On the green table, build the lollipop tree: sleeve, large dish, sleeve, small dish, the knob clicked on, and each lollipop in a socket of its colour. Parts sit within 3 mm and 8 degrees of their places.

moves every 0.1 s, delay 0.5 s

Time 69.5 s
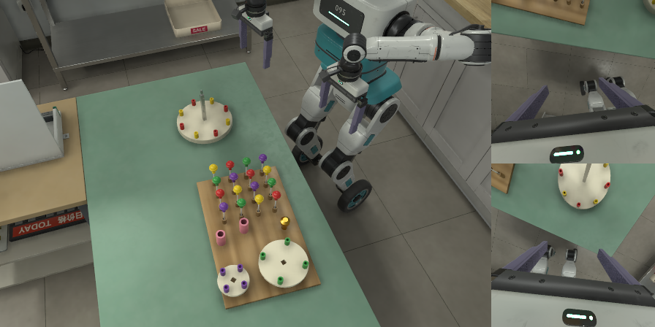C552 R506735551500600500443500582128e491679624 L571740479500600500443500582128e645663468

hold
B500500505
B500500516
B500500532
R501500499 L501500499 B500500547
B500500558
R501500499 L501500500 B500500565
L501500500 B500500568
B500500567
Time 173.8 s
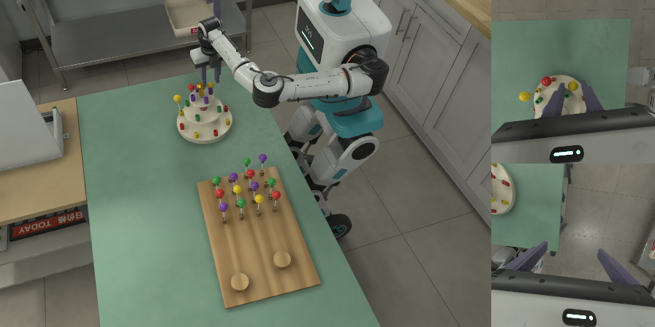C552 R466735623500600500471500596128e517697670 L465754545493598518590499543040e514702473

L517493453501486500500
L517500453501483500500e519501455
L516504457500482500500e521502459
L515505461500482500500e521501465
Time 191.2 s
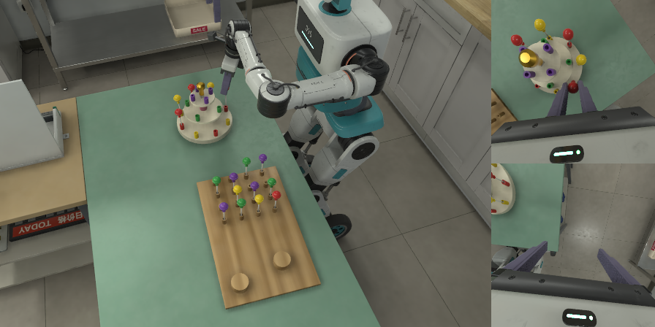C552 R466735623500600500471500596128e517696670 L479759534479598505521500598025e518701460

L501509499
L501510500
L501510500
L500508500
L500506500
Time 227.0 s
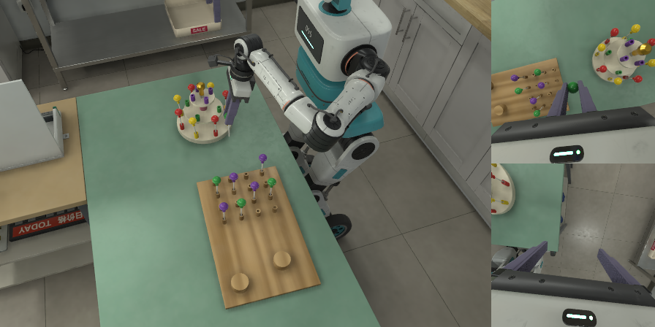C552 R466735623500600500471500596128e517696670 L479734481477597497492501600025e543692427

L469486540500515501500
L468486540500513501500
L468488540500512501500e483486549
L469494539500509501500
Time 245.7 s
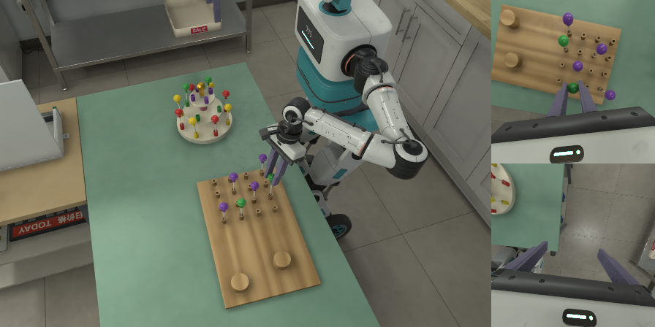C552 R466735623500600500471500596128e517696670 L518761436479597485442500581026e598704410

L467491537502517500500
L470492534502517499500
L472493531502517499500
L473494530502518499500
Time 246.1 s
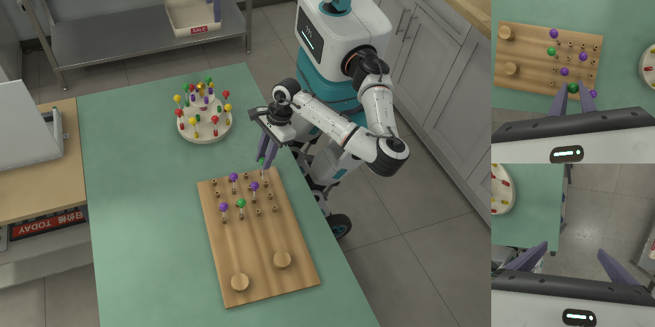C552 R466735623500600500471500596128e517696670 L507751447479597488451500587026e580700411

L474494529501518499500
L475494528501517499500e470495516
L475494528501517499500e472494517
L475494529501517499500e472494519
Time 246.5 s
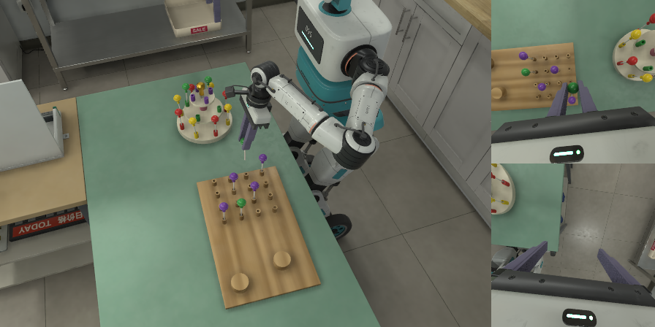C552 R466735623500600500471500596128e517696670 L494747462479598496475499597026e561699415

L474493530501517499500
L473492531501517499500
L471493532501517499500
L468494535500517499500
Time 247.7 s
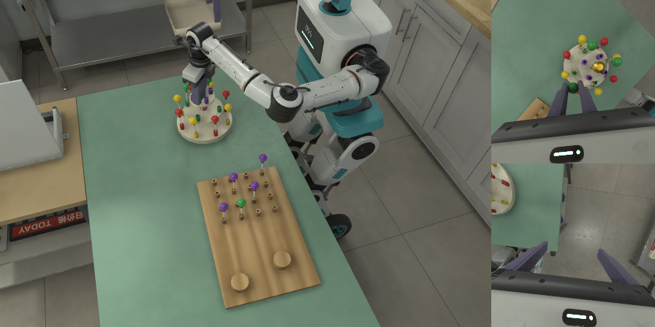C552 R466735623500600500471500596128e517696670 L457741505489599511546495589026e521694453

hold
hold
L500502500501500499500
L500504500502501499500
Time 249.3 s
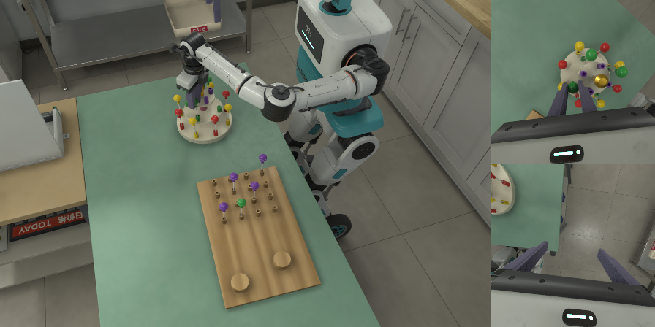C552 R466735623500600500471500596128e517696670 L454751507490599513547493588026e520699454

hold
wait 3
L500496500
L500489500
L500482500
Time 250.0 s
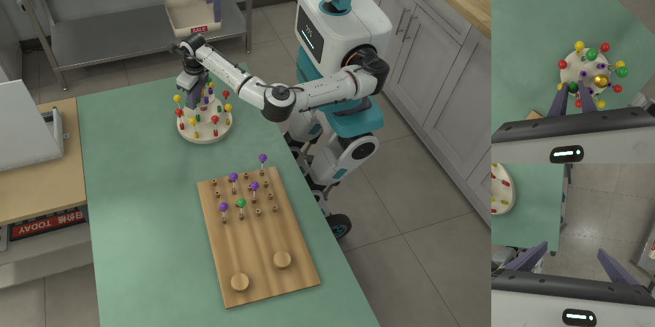C552 R466735623500600500471500596128e517696670 L454751507490599513547493588040e520699454

L501477499
L504478491500498500500
L510482478500497500500
L516489465500494500500e519493469
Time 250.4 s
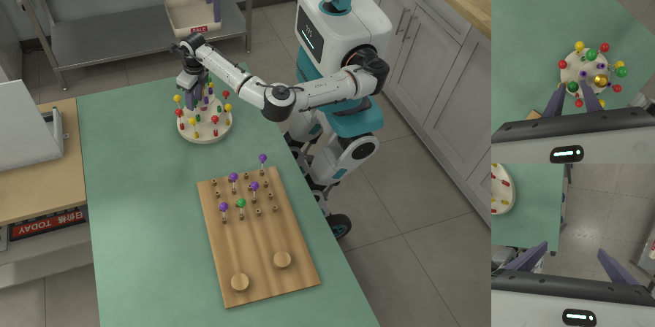C552 R466735623500600500471500596128e517696670 L454749507490599513547493588040e520698455

L520497456500490501500e525498461
L521502453500486501500
L520506454499484501500
L519507458499483501500
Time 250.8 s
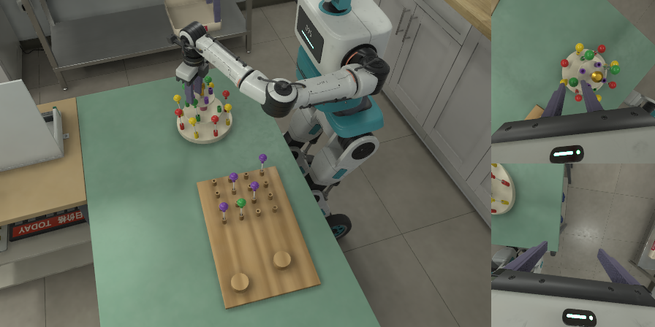C552 R466735623500600500471500596128e517696670 L456740503489599513545493589040e522694451

L517507461499482502500
L516507462499482501500
L516506463499483501500
L516505464499483501500e527499482
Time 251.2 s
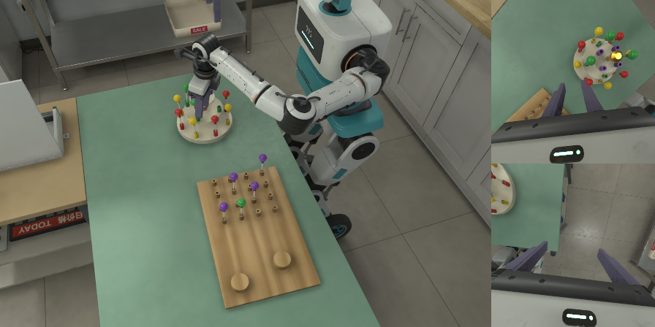C552 R466735623500600500471500596128e517696670 L466741480484598509524495597040e534695434

L516505465498483501500e526500484
L516506464498482501500e525503486
L516507463498482501500e526502487
L517506462498483501500e527502488
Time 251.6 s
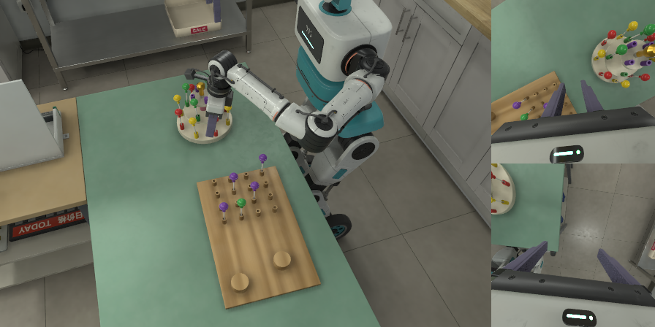C552 R466735623500600500471500596128e517696670 L473743464479598503497496600040e546698424

L518505460498483501500
L520507457499483500500
L521510454499484500500
L521513455498487501500
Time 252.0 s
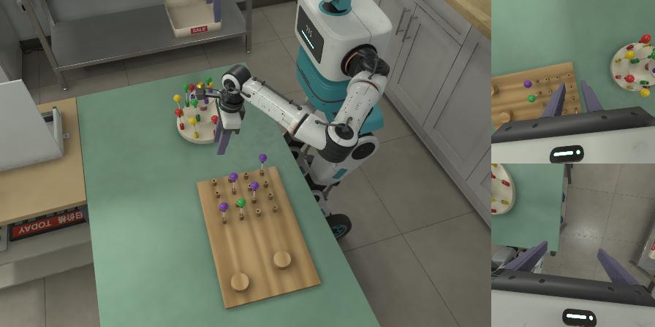C552 R466735623500600500471500596128e517696670 L479746450478597496473498596040e558698417

L519517459498490501500
L515519469499494500500
L508519482500497499500
L503513493
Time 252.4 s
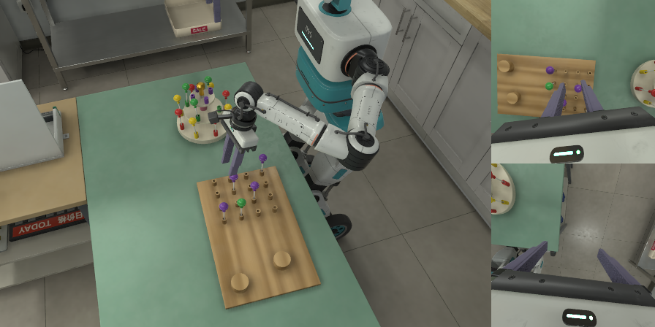C552 R466735623500600500471500596128e517696670 L488749431479597488449499586040e571700412

L501506498499500500500
hold
hold
hold
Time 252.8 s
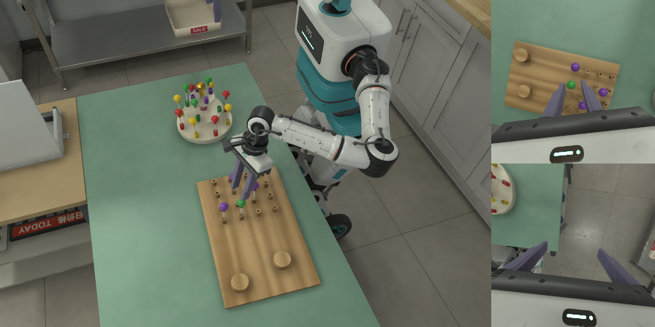C552 R466735623500600500471500596128e517696670 L494757417480597485441500580040e580703410

L500506500
L500512500
L500517500
L499518500
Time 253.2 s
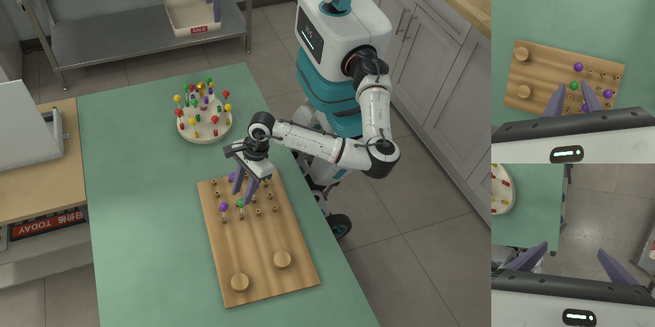C552 R466735623500600500471500596128e517696670 L495758416480597484440501580040e581704410

L500516500
L500513500
L500508500
L500503500
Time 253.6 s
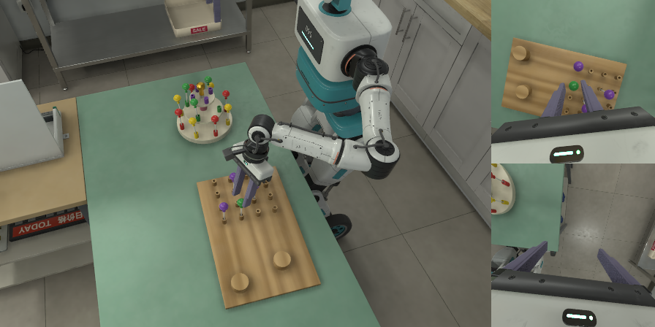C552 R466735623500600500471500596128e517696670 L495764416480597484441501580040e581705410

hold
L500500500500500500479
hold
hold
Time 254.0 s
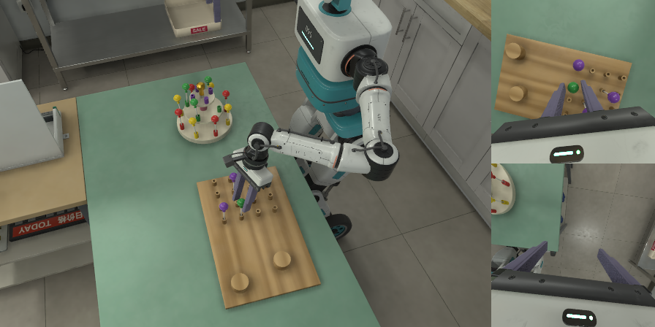C552 R466735623500600500471500596128e517696670 L495769416480597484441501580040e581706410

hold
hold
hold
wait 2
L500492500501500500504
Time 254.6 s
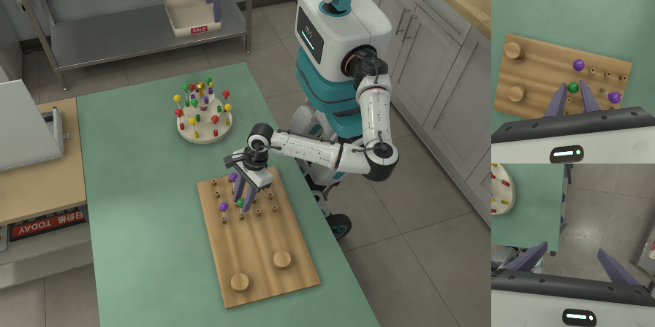C552 R466735623500600500471500596128e517696670 L495769416480597484441501580026e581706410

L500484500e501492499
L500479500
L500475500
L500465500
L500458502
L498458510500501500500
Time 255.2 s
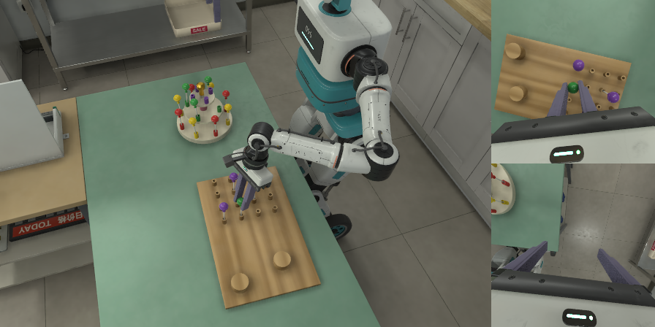C552 R466735623500600500471500596128e517696670 L495764416480597485441500580026e582705410

L495463520500502500500
L492474535500505500500
L489484546501508500500
L488492552502511500500e475492507
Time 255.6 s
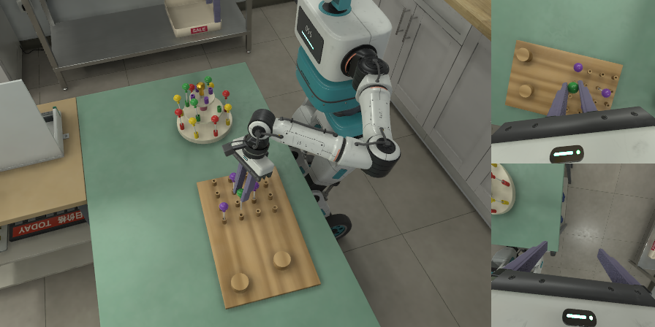C552 R466735623500600500471500596128e517696670 L495751417479597485441500580026e580701411

L487496554502513500500e475491508
L488499555503514500500
L488500555503515500500
L488500554503517500500
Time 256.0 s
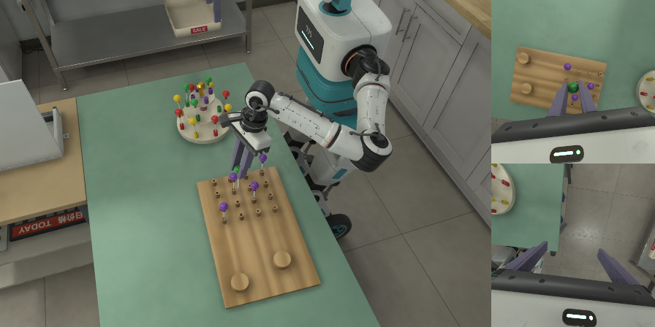C552 R466735623500600500471500596128e517696670 L491739431478597487447499585026e572698412

L488499554503517500500
L488499554503517499500
L488500555503517499500e469496520
L488500555503516500500e470496522
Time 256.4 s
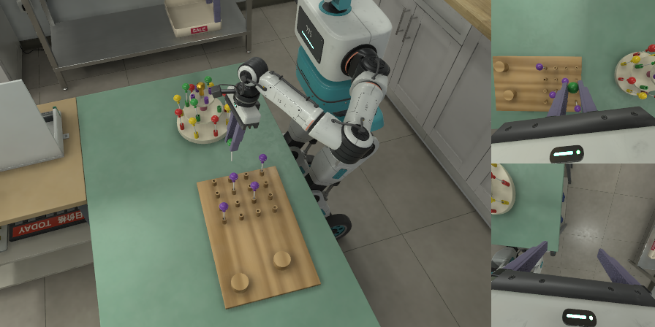C552 R466735623500600500471500596128e517696670 L485737458476597496469496595026e560695417

L489499554503515500500e470496525
L489500554503513499500
L489502552502511499500
L489507549501508500500
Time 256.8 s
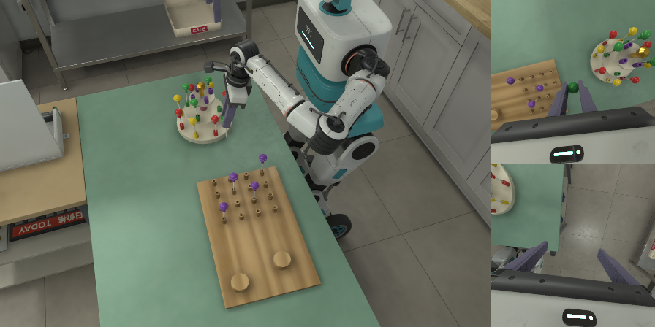C552 R466735623500600500471500596128e517696670 L481737479478597505491493599026e546694425

L490512544501505501500
L494515529501503501500
L497515514
L499509505
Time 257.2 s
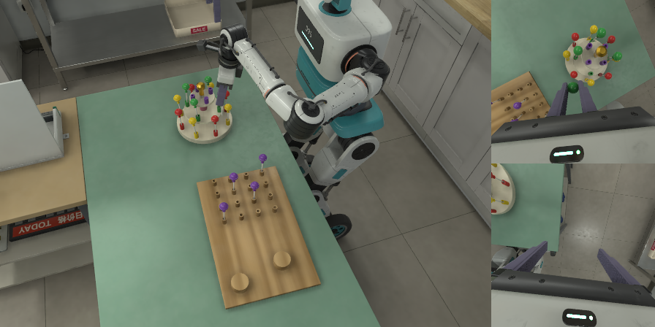C552 R466735623500600500471500596128e517696670 L476737503481597512512490599026e532693437

hold
L500500499
hold
hold
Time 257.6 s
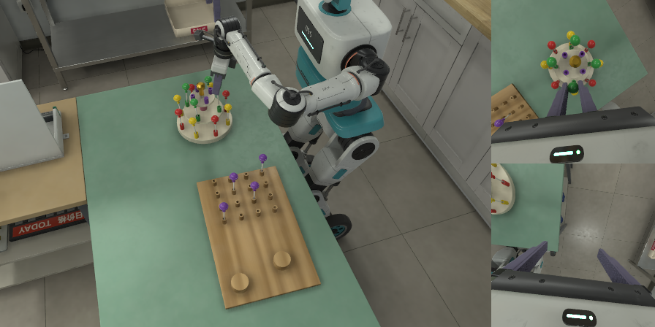C552 R466735623500600500471500596128e517696670 L473743517481597514517489598026e525696446

hold
L501503500499500500500
L501506500
L501508500499500500500
L500509500
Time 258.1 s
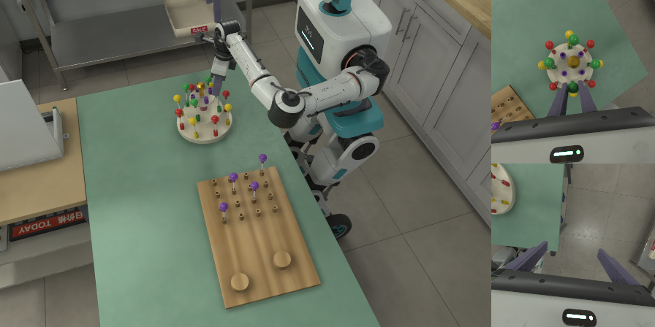C552 R466735623500600500471500596128e517696670 L473744517481597514517489598026e525696446

L500510500
L500510500
L500508500
L500506500
hold
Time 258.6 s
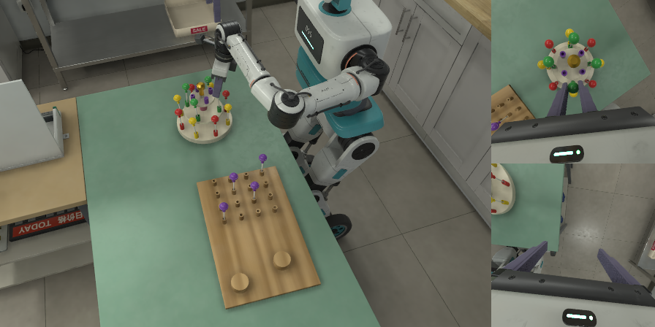C552 R466735623500600500471500596128e517696670 L473747517481597513517491598026e525697446

L500501500
hold
hold
L500500500500500500514
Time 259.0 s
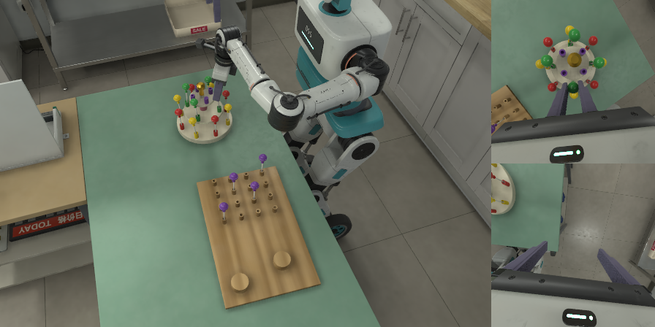C552 R466735623500600500471500596128e517696670 L473751517481597513517490598026e525699446

hold
hold
hold
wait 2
L500496500
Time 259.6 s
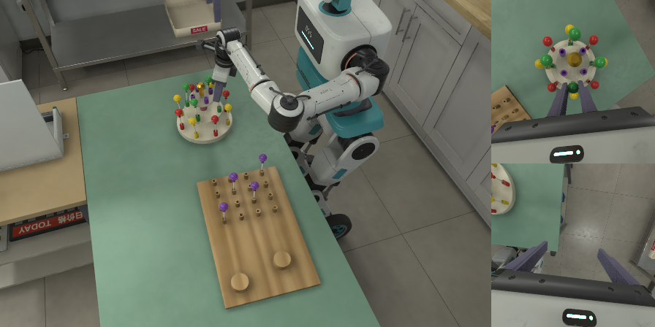C552 R466735623500600500471500596128e517696670 L473751517481597513517491598026e525700446

L500488500
L501481500e500486502
L502477499
L506478490
L515484477500498500500
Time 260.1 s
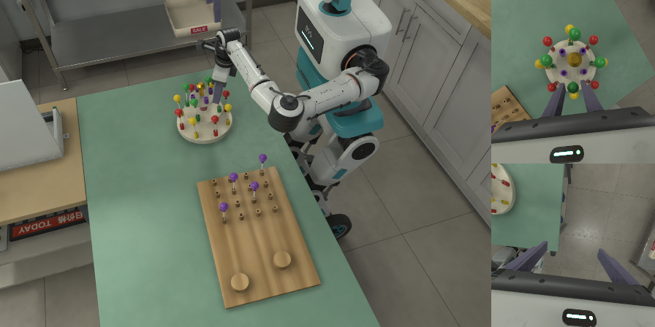C552 R466735623500600500471500596128e517696670 L473750517481597513517490598040e525699446

L523493466499496501500
L527502459498494503500
L529507456498493503500
L530510455498491503500
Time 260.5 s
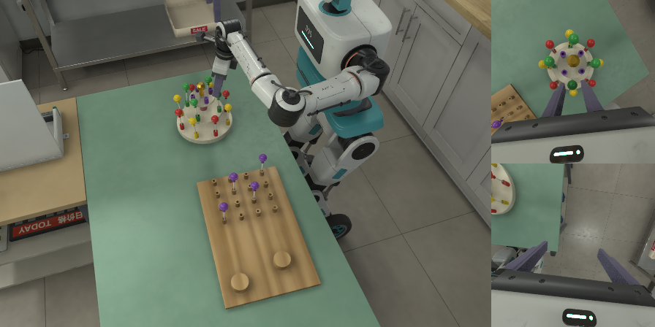C552 R466735623500600500471500596128e517696670 L475742515481597513517491598040e526694445

L530512455497490503500e544506466
L530512455497490504500e546505472
L530512455497490503500e549506475
L530513455497491503500e553507479
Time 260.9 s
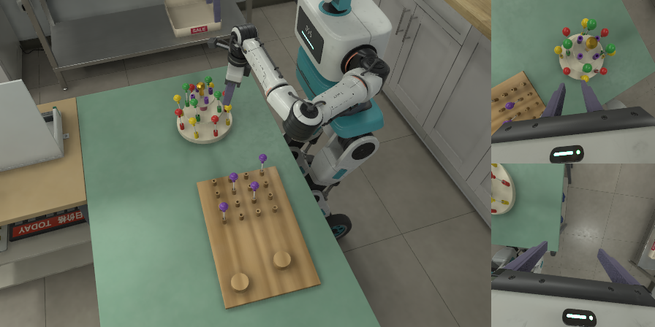C552 R466735623500600500471500596128e517696670 L487742496475597508507493600040e539695430

L528516458497492502500
L526520462497494501500
L520522471498497501500
L511520484
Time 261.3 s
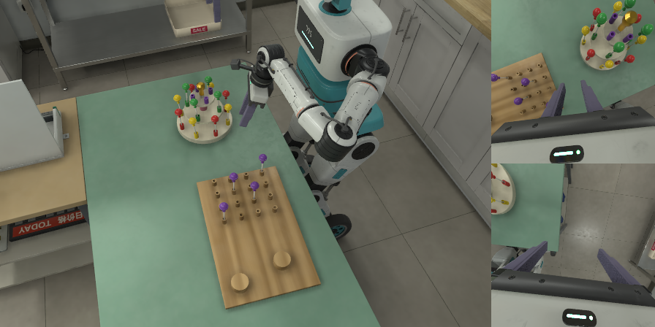C552 R466735623500600500471500596128e517696670 L499746478469595501494497600040e560698416

L505514494
L501506498500499499500
hold
hold
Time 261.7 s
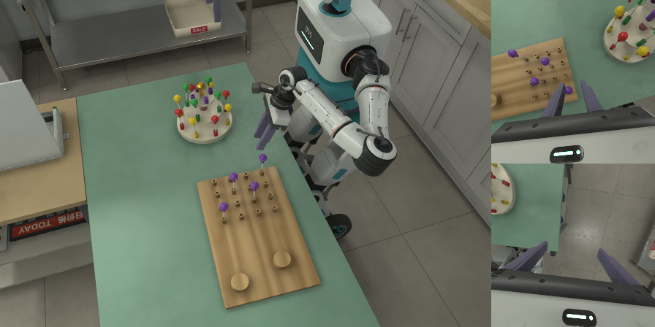C552 R466735623500600500471500596128e517696670 L510755462466594495485500599040e583703410

hold
L500506500
L499513500
L500517500
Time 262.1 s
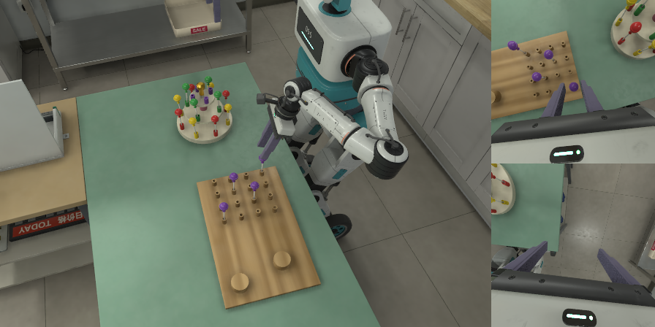C552 R466735623500600500471500596128e517696670 L511758460467594495484500599040e586704410

L500517500
L500516500
L500514500
L500508500
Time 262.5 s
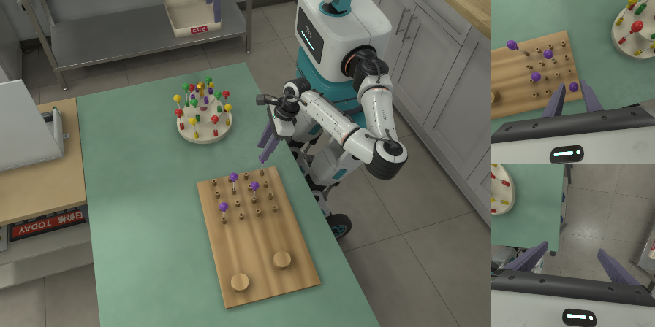C552 R466735623500600500471500596128e517696670 L511761460467594495484500599040e586705410

hold
hold
L500500500499500500479
hold
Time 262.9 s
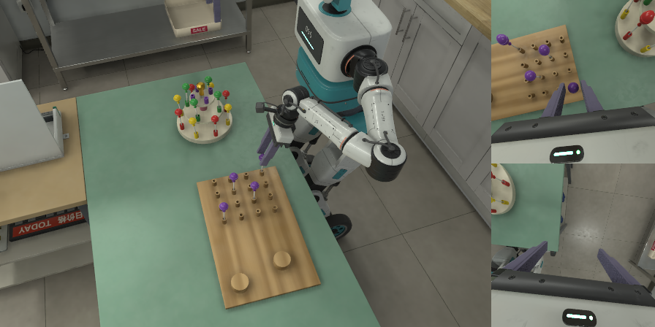C552 R466735623500600500471500596128e517696670 L511769460467594495484500599040e586707410

hold
hold
hold
hold
hold
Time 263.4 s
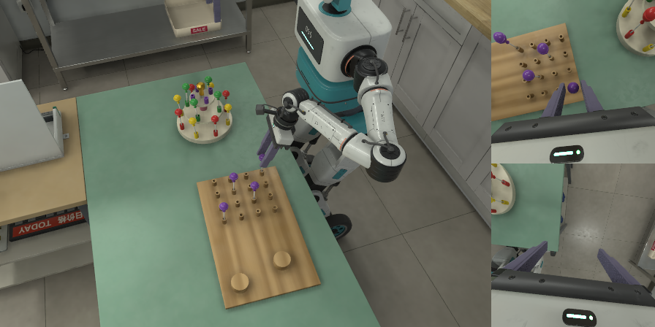C552 R466735623500600500471500596128e517696670 L511769460467594494484501599040e586707410

hold
L500493500
L500485500
L500480500
L499476501
Re499500500 L496469505e491488501
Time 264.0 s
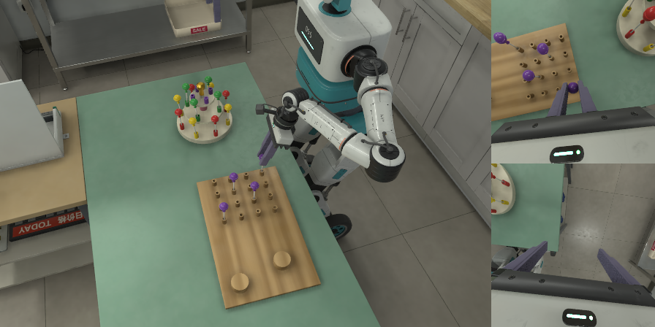C552 R466735623500600500471500596128e517696670 L511769460467594494484501599025e586707410

L491463510500501500500
L483463520500503500500
L477468529500505500500
L472473534500507500500
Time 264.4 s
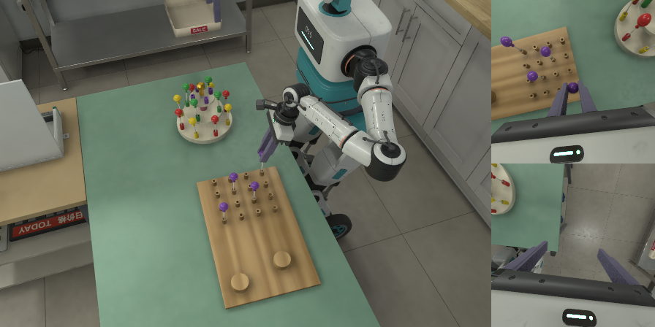C552 R466735623500600500471500596128e517696670 L511760460467594494484501599025e585705410

L470476537500509501500
L470479538501510501500e457485521
L469480538501510501500e461484523
L469481538500511501500
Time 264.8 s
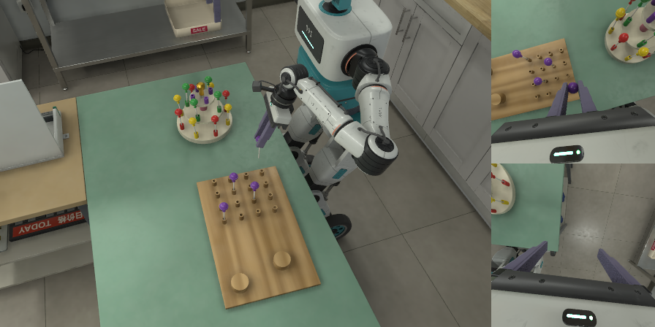C552 R466735623500600500471500596128e517696670 L506746467466594495487501599025e570699413

L469481539500512501500
L469480539501511502500
L469481538501511502500
L469481538500511501500
